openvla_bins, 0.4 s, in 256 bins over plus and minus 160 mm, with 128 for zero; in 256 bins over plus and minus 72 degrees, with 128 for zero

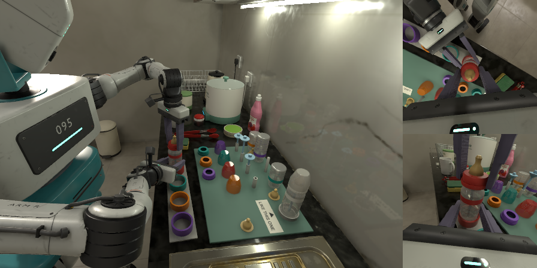R -108 114 845, 31 -12 95, 94 20 -28, 54. L -106 38 799, -3 86 51, -70 -38 60, 55. Base. Camera 589, 3 -86 -51

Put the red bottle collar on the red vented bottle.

128 128 128 128 128 128 87 128 129 128 127 191 165 93 128 128 128
